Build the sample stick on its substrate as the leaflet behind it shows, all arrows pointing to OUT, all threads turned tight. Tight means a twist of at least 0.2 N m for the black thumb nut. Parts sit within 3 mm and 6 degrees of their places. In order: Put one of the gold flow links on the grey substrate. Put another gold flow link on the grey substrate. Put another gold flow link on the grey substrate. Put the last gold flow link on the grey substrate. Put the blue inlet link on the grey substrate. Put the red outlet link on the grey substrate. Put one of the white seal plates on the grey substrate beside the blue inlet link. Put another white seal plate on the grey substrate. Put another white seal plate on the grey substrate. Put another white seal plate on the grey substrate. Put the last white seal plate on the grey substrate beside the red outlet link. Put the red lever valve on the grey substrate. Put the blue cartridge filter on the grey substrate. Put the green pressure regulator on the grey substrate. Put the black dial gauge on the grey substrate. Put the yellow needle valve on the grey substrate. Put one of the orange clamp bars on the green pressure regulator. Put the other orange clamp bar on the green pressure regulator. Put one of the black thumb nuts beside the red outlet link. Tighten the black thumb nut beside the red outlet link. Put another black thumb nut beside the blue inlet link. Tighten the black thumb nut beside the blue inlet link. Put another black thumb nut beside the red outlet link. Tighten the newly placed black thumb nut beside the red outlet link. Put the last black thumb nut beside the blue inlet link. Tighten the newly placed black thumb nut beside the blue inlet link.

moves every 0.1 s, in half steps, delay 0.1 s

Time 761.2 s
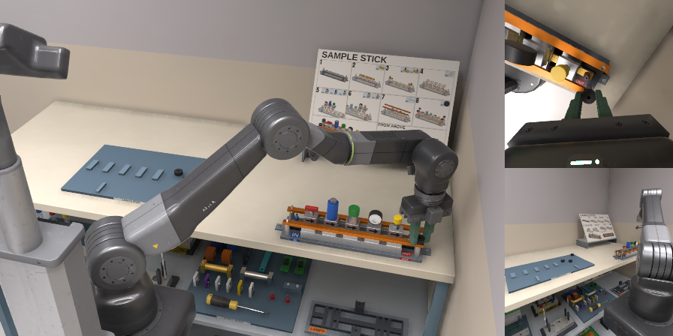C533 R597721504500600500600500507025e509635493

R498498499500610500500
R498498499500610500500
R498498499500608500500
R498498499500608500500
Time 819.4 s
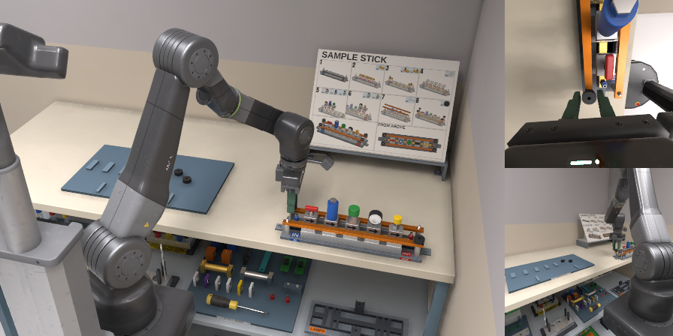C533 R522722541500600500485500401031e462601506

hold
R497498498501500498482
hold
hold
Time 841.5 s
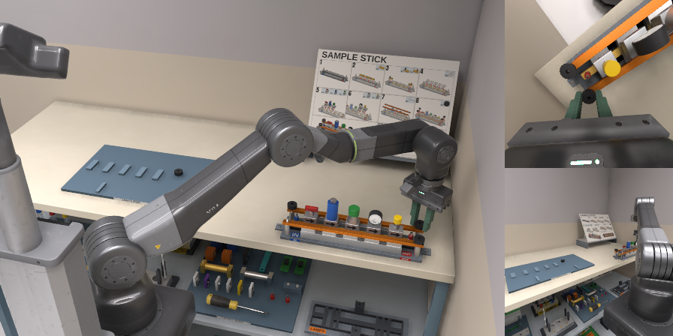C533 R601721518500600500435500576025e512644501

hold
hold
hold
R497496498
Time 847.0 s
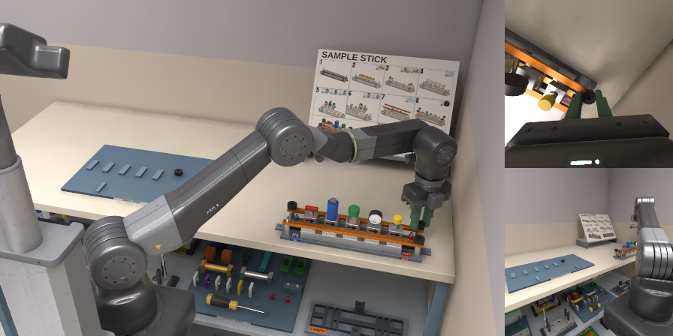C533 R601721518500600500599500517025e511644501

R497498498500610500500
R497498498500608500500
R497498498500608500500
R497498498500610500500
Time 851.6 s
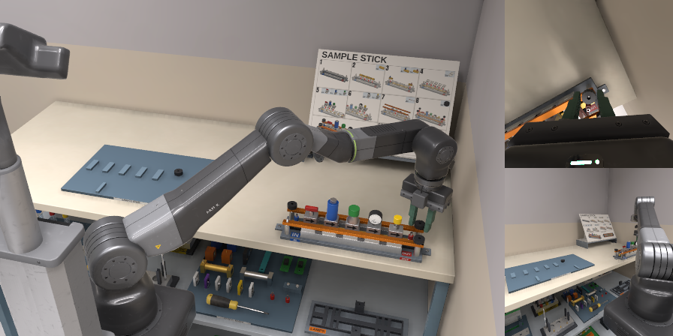C533 R601721518500600500587500451031e511644501

R497498501500390500500
R497498498500390500500
R497496498501396498500
R498496499501426498500
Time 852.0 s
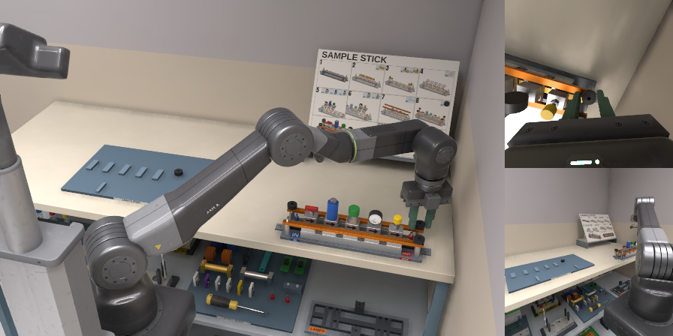C533 R601721518500600500598500522031e512644501

R498498499500458500500
R498498499500480500500
R497498498
hold
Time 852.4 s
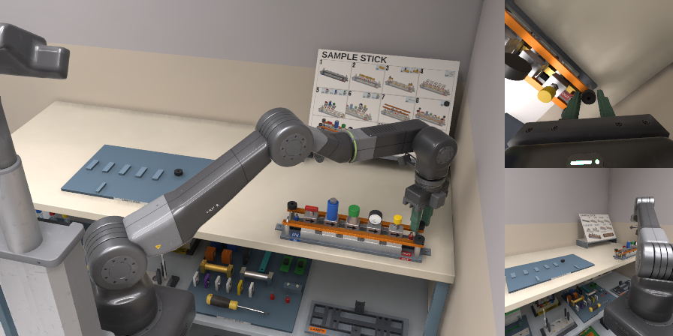C533 R601721518500600500581500558031e511644501

R497498498500500500482
R498498499
hold
hold
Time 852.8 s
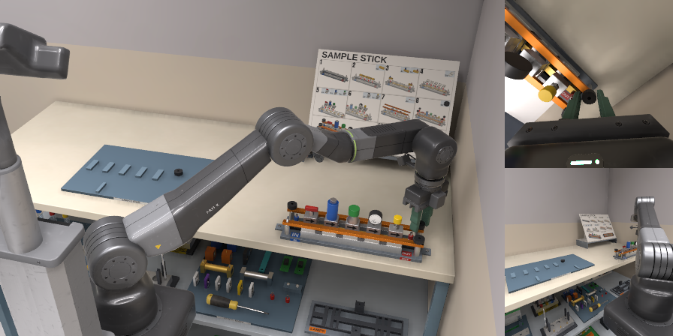C533 R601721518500600500581500558031e511644501

hold
hold
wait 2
R497498498500548500500
R497498498500594500500
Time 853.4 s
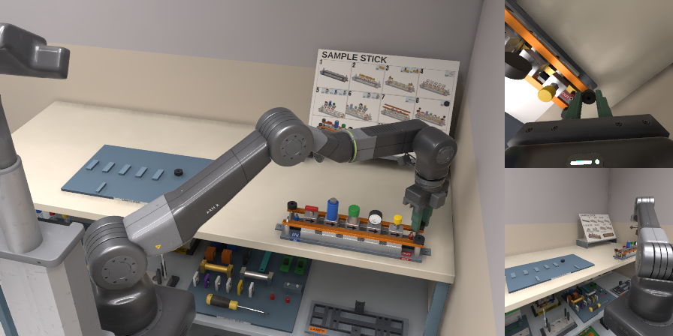C533 R601721518500600500584500554025e511644501

R497498498500608500500
R497498498500608500500
R497498498500608500500
R497498498500610500500
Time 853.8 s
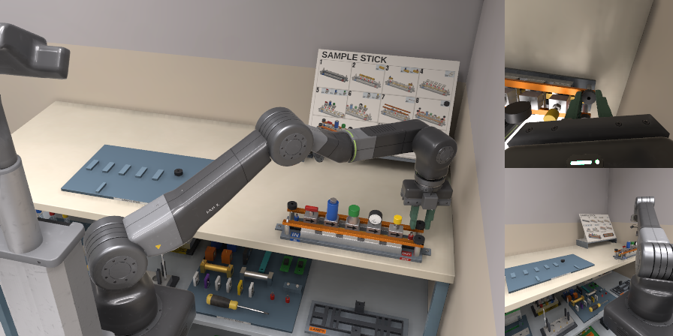C533 R601721518500600500597500475025e511644501

R497498498500610500500
R497498498500608500500
R497498498500608500500
R497498498500610500500
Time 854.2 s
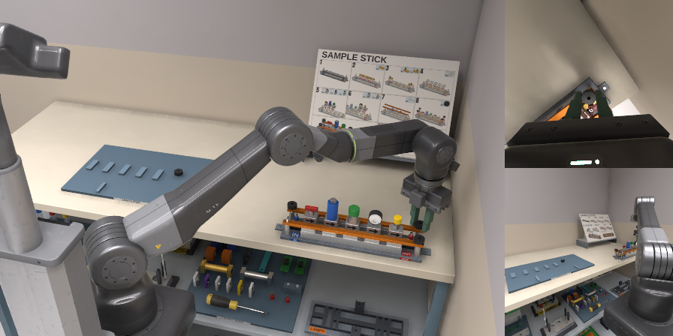C533 R601721518500600500556500417025e511644501

R497498498500610500500
R497498498500610500500
R497498498500610500500
R497498498500608500500
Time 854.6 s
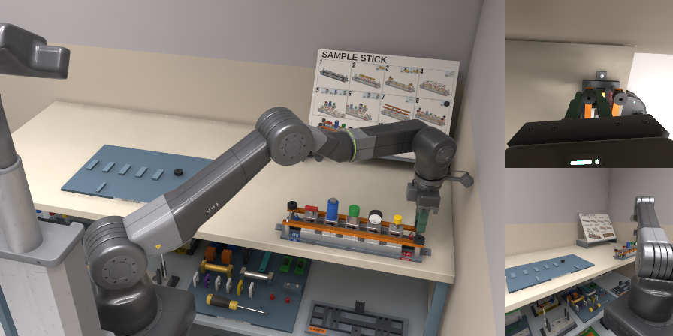C533 R601721518500600500465500406025e511644501

R497498498500608500500
R497498498500610500500
R497498498500610500500
R497498498500610500500
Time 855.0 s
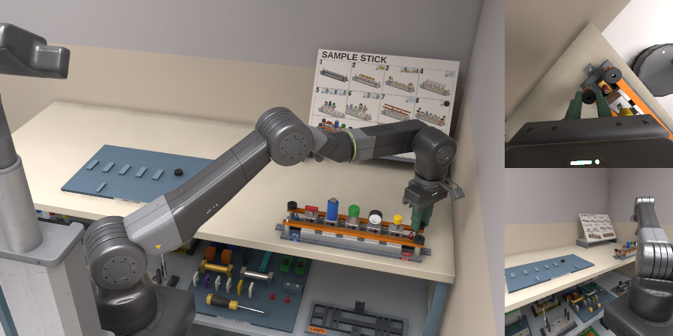C533 R601721518500600500412500453025e511644501

R497498498500610500500
R497498498500608500500
R497498498500608500500
R497498498500604500500
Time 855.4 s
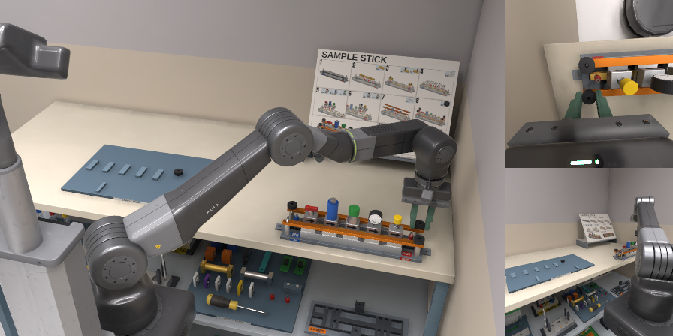C533 R601721518500600500406500534025e511644501

R497498498500576500500
R497498498500544500510
R497498498500520500506
hold
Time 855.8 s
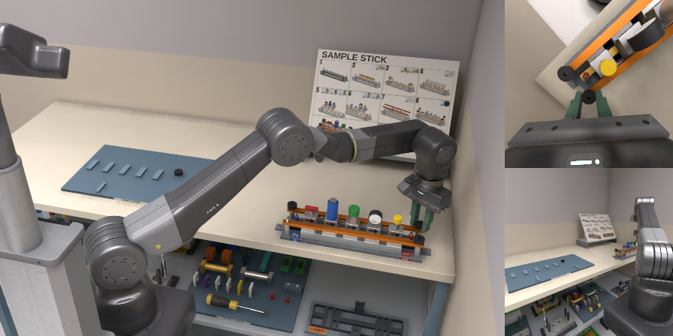C533 R601721518500600500442500581025e512644501

hold
hold
hold
hold
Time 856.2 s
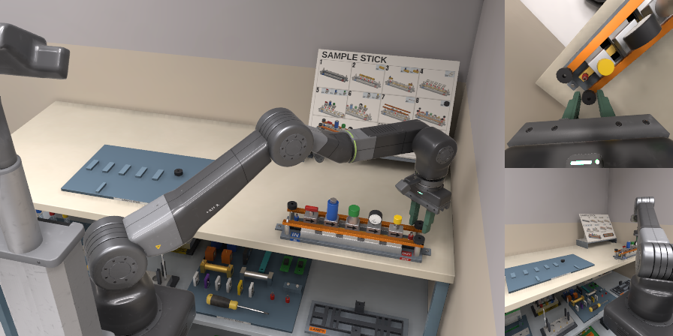C533 R601721518500600500442500582031e512644501

hold
R498498499501454498500
R498498499501408498500
R497496498500392500500
R497496498500390500500
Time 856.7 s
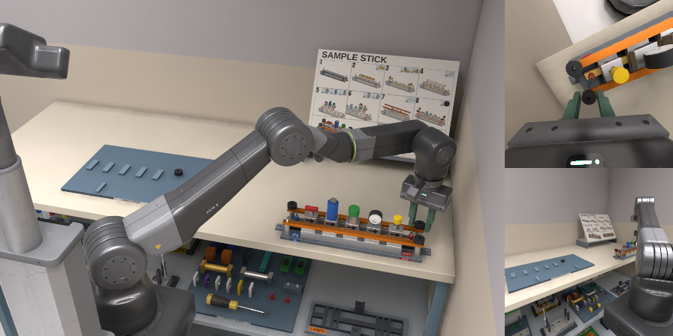C533 R601721518500600500413500549031e511644501

R498498499500390500500
R498498499500392500500
R496498500500392500500
R496498500500390500500
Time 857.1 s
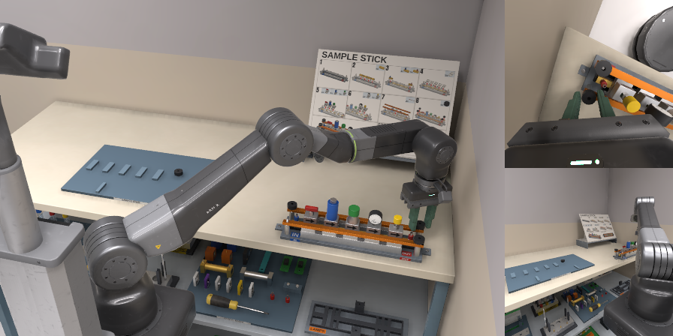C533 R601721518500600500405500468031e511644501

R498498499500390500500
R498498499500390500500
R497498498500392500500
R497498498500392500500
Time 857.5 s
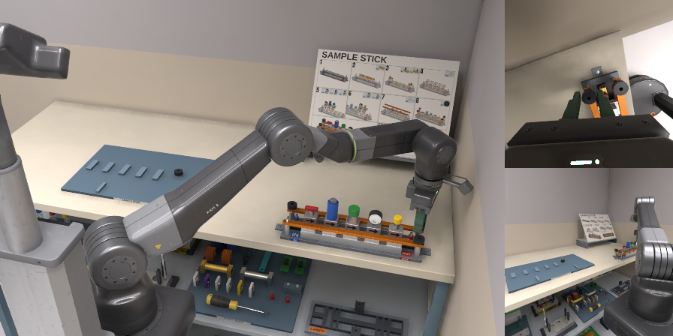C533 R601721518500600500461500408031e511644501

R498498499500390500500
R498498499500390500500
R497498498500392500500
R497496498500392500500
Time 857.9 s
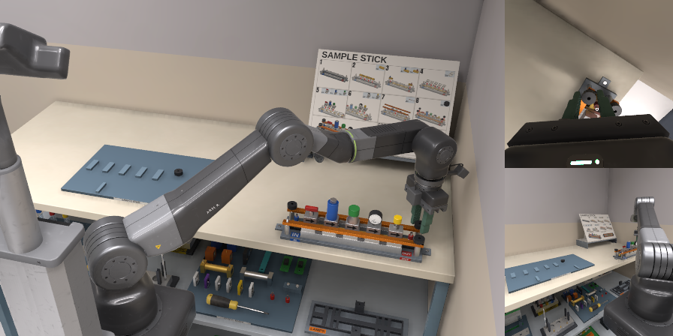C533 R601722518500600500542500409031e512644501

R498496499500390500500
R498498499500390500500
R497498498500392500500
R497498498501398498500
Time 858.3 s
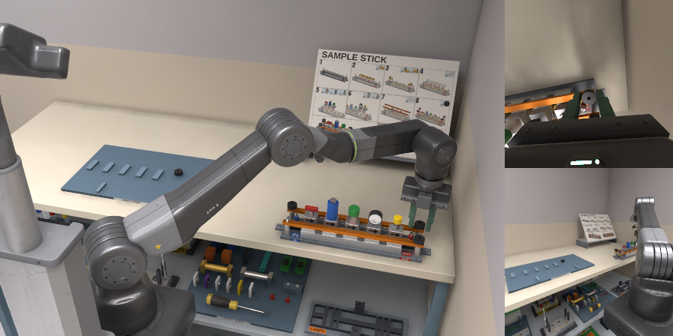C533 R601721518500600500596500470031e512644501

R498498499501436498500
R498498499500478500500
R498498499500496500500
hold
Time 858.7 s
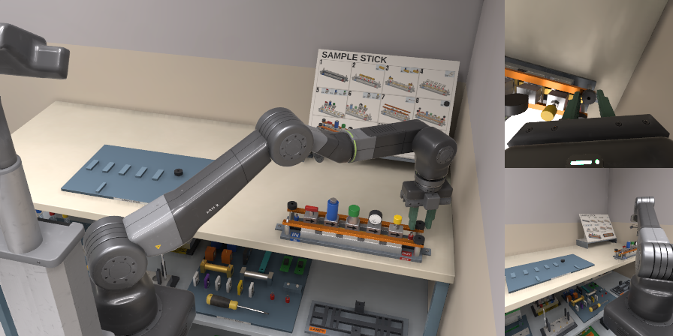C533 R601721518500600500600500509031e512644501

hold
R497498498500500500482
hold
hold
hold
